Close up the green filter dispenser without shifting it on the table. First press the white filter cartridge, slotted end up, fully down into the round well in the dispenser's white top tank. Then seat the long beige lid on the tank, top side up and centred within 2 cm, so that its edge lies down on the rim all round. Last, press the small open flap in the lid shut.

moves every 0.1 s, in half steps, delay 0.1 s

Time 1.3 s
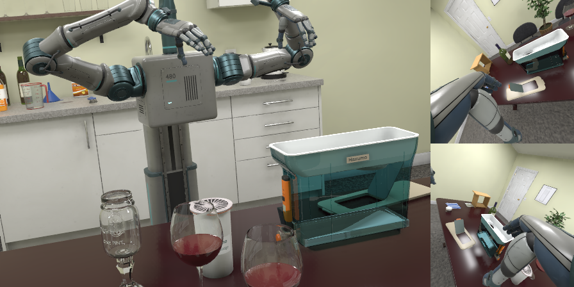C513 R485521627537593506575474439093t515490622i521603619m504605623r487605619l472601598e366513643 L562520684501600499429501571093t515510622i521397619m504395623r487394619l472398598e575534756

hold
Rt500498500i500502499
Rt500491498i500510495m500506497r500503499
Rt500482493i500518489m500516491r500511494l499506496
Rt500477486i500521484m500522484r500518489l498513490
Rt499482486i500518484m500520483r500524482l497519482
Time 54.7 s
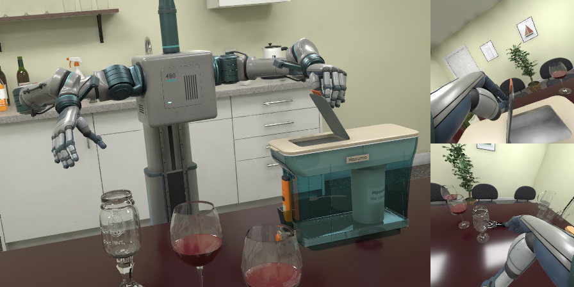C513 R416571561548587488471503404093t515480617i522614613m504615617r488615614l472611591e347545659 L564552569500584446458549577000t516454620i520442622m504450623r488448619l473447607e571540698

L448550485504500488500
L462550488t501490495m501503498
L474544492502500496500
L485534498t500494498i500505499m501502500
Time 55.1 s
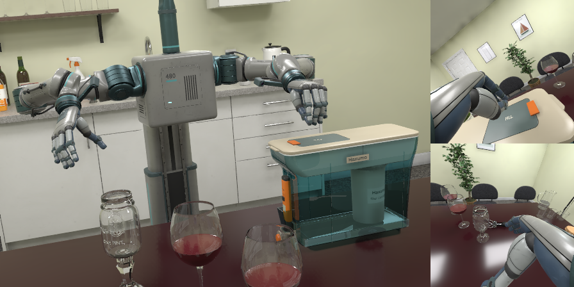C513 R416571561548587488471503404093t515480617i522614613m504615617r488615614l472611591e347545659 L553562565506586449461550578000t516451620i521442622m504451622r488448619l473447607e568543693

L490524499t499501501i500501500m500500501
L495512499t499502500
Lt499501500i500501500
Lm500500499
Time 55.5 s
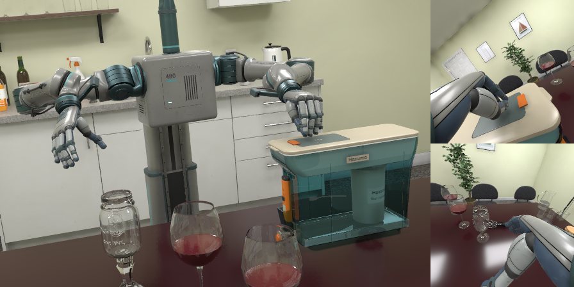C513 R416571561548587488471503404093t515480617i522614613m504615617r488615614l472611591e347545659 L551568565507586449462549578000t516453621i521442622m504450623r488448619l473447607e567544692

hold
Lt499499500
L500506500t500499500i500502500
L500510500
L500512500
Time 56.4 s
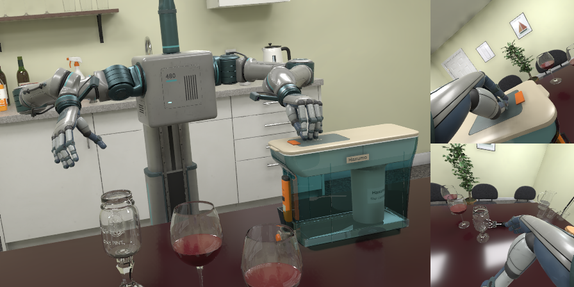C513 R416571561548587488471503404093t515480617i522614613m504615617r488615614l472611591e347545659 L551570565507586449462550578000t516453621i521442622m504449622r488448619l473447607e567545692

L502502499500500500500t501489495i499507498m500504499
Lm500505498
L501502497501500502500t501490495
L500502500
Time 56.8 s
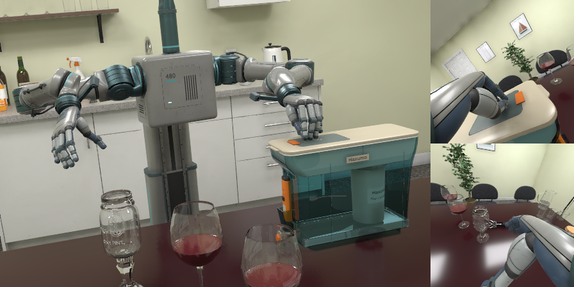C513 R416571561548587488471503404093t515480617i522614613m504615617r488615614l472611591e347545659 L551570565507585449462550578000t516451620i521442622m504450622r488448619l473447607e567545692

hold
hold
L500486504
L497466511t500498498i500503499m500497500r499495501l499495501
L495442522t499516502i500491501m499483502r499483501l498484501
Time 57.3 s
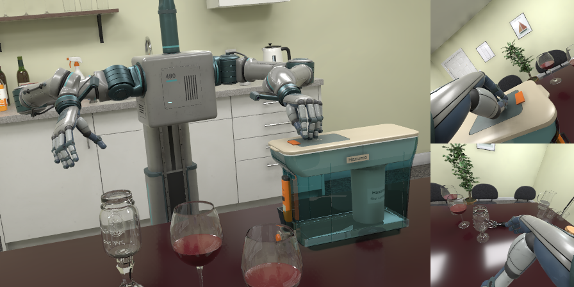C513 R416571561548587488471503404093t515480617i522614613m504615617r488615614l472611591e347545659 L551569565507586449462549578000t516451620i521441622m504450622r488448619l473447607e567545692

L491434536t499532502i500481501m499470502r500474500l499479501
L488440557t499533503i500480501m500478501l501477499
L480454575t500522501m501486499r501490499l501485498e527486552
Re500500500 L477462589m501494499r500494499e529492559
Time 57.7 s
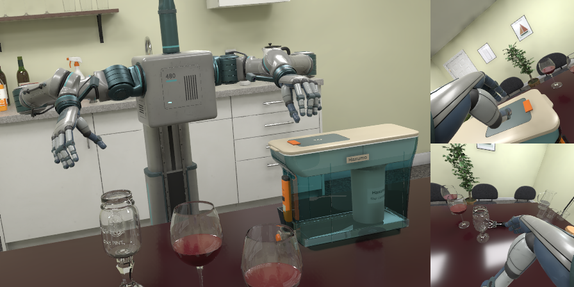C513 R416571561549587488471503404093t515480617i522614613m504615617r488615614l472611591e347545659 L549557573507586449462550578035t515476622i521426623m503426624r487425620l472426608e571539698

L476468594m501496499e526494562
L475470597r500497500
L477474596
L481478577
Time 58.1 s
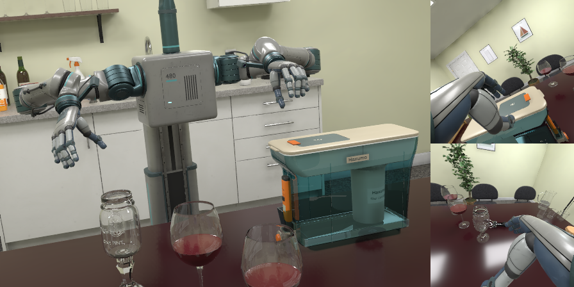C513 R416571561548587488471503404093t515480617i522614613m504615617r488615614l472611591e347546659 L543549593507585448462550578050t515485622i521420623m504420623r487420619l472419606e576538711

L486486553503500501500
L493492527
hold
L499500498
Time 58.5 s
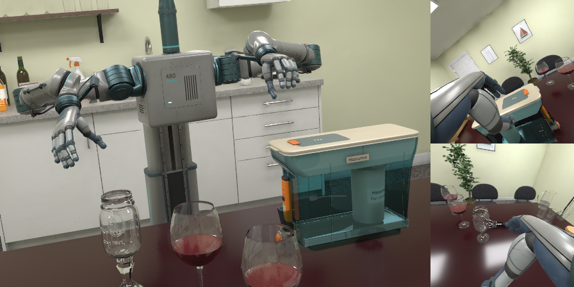C513 R416571561549587488471503404093t515480617i522614613m504615617r488615614l472611591e347546659 L540545606507585449462550578050t515485622i521420623m504420623r488420620l472418606e578536720

hold
hold
hold
hold
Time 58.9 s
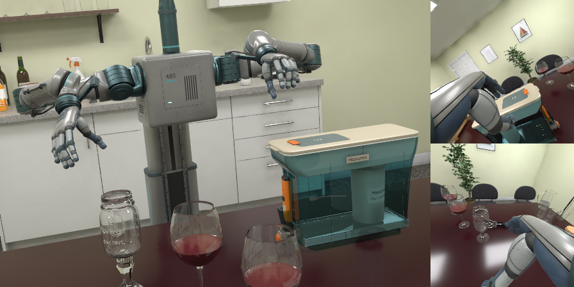C513 R416571561548587488471503404093t515480617i522614613m504615617r488615614l472611591e347546659 L540545606507586449462549578050t515485622i521420623m504420623r488420620l472418606e578536720

L500500500
hold
hold
hold
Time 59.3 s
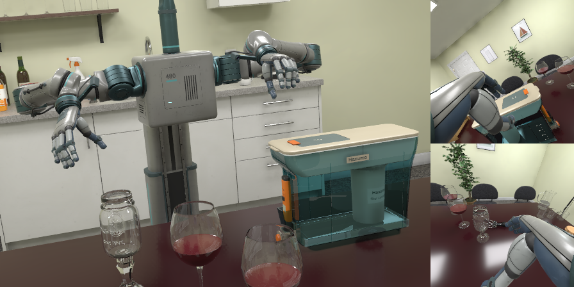C513 R416571561548587488471503404093t515480617i522614613m504615617r488615614l472611591e347546659 L540545606507586449462549578050t515485622i521420623m504420623r488420620l472418606e578536720

hold
hold
hold
hold
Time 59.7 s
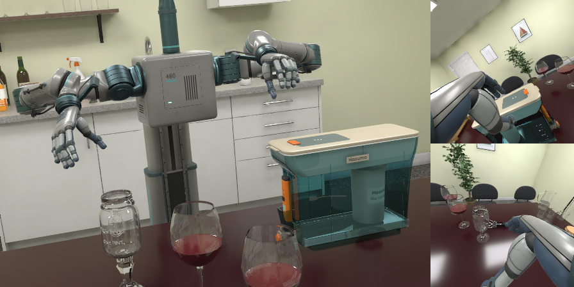C513 R416571561548587488471503404093t515480617i522614613m504615617r488615614l472611591e347546659 L540545606507586449462549578050t515485622i521420623m504420623r488420620l472418606e578536720

done
